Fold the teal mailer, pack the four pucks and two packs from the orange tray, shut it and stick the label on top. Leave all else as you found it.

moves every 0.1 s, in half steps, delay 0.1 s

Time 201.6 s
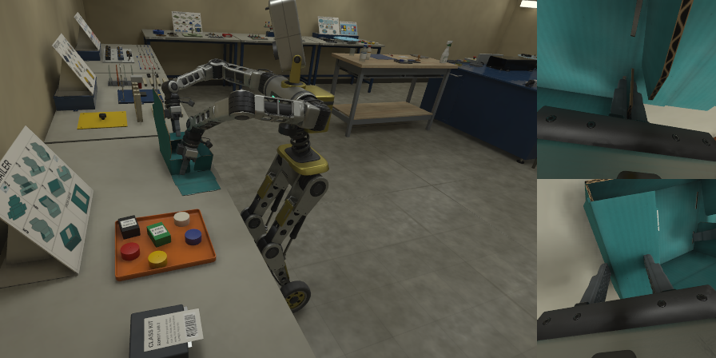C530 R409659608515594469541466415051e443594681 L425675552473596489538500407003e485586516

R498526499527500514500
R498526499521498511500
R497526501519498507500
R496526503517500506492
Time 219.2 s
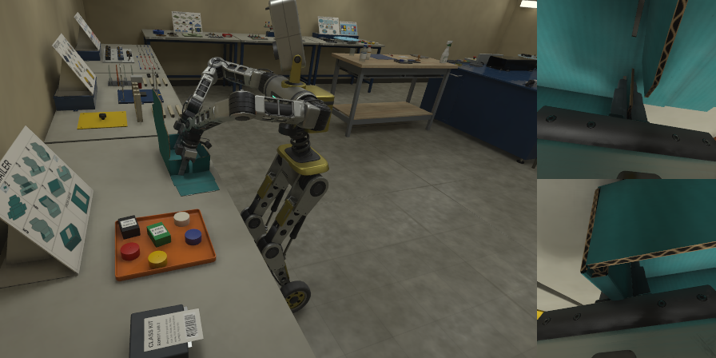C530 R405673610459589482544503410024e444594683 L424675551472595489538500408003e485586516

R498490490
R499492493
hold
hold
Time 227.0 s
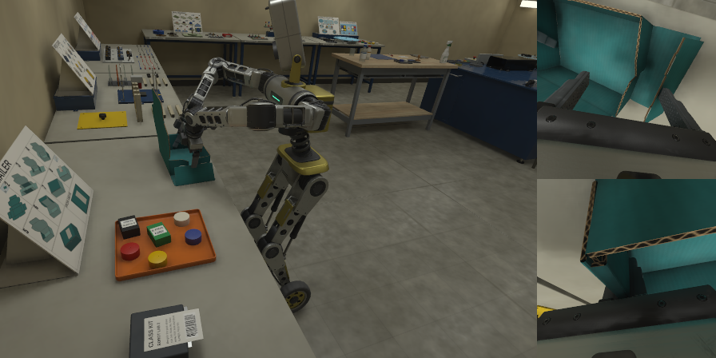C530 R404672610457588481543502410009e445594685 L435654552483592534539538416106e501584493

L512534468471500483500
L510538471470500485500
L505558485474500489500
L497576496479500492500
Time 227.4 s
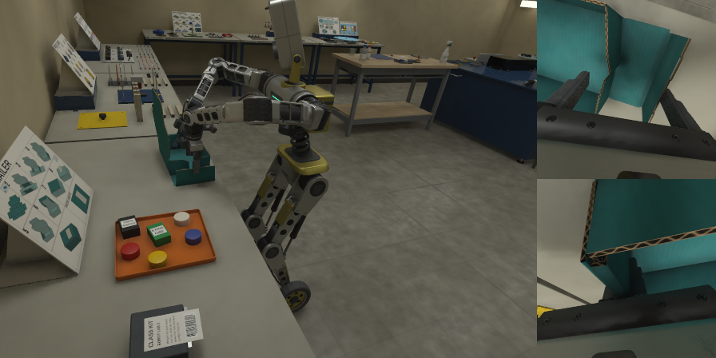C530 R404672610457588481543502410009e445594684 L438663546493599514542516411106e496583499

L495578506486500493500e465528538
L493562510491500495500e472524533
L492536512495500497500
L491516513
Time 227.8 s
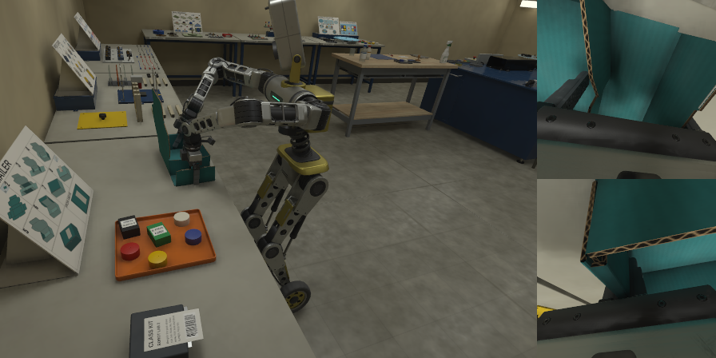C530 R404672610457588481543502410009e445594684 L437675548497600506543506410106e490588506

L488506519
L487504525
L488496523
L489486521507500504500
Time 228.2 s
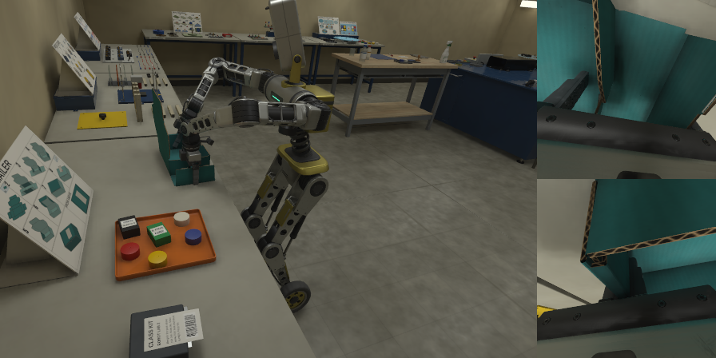C530 R404672611456588481543502410009e445594685 L436676549498600503543504410107e488589509

R503526499 L490472520516500508500
L490464520523500512500
R504526497 L489464521525500513500
L488468523525502513500
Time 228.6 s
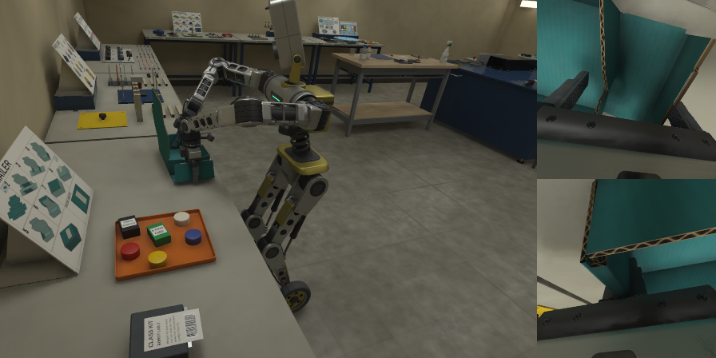C530 R404672611456588481543502410009e445594685 L436669550493599513543514411108e492587503

R504528496 L488472523525502513500
L487470525528500512500
L486464529533500514500
L483460534540502518500
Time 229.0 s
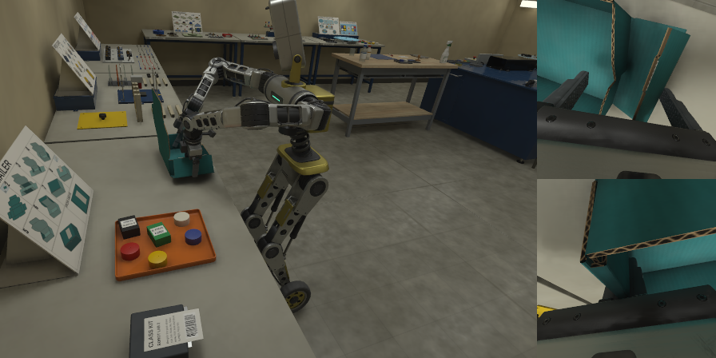C530 R404672611456588481543502410009e445595685 L435662551487595527541530414108e497587496

L482460540543502522500
R505528494 L478466543543500522500
L476476546542502519500e522540475
L477490545542502519500e517548480
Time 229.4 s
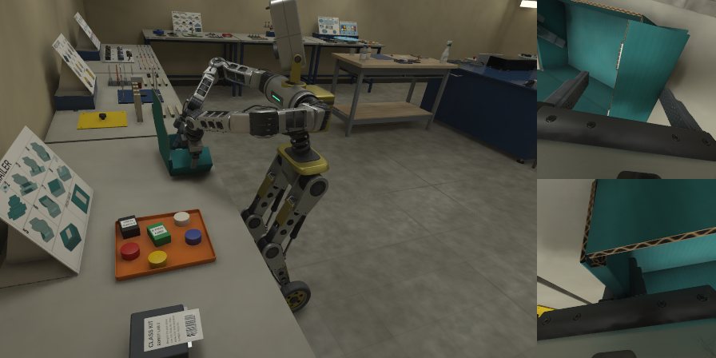C530 R404672611456588481543502410009e445595685 L433652556476584549536555424106e503590489

L478502543538500517500
L482518536530500515480
L487538525509502505500
L494552512488502494475
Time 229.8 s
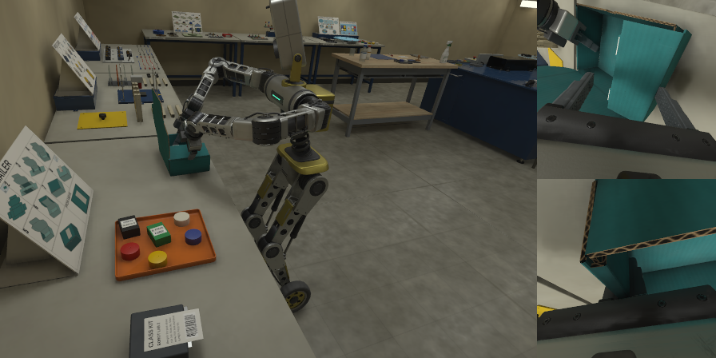C530 R404672611456588481543502410009e445594684 L430651562471575560532566433085e504596489

L495536506476500490500
L496524507472500488488
L497526501471500486500
L496524504470500485494
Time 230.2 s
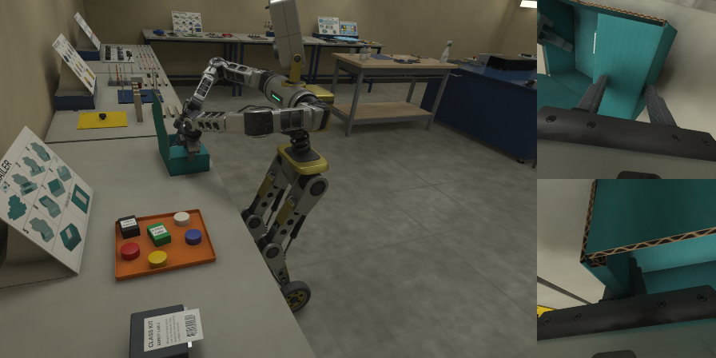C530 R404672611456588481543502410009e445594684 L431657561480588542538547420057e497589496

L496526503470500485500
L497526505471500486496e464478558
L498526504475500487500
L496528504479500492500
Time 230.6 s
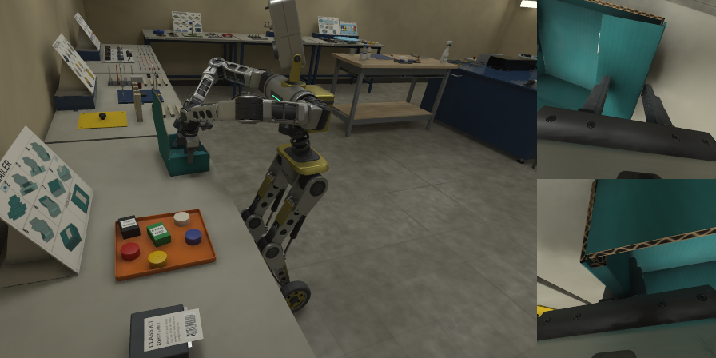C530 R404672611456588481543502410009e445594684 L431661561491598520542522412049e489584508

L496528503484500492500
L497526501484500492495
L500526500486500493500
L499526502489500495494
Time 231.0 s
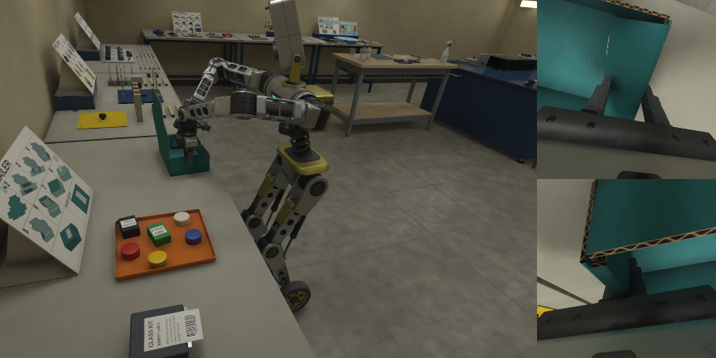C530 R404672611456588481543502410009e445594684 L431666560497600506543507410044e485585515

L501528498491500495496
L500532500488500496497
L501534489478498500500
L501532485470498505484
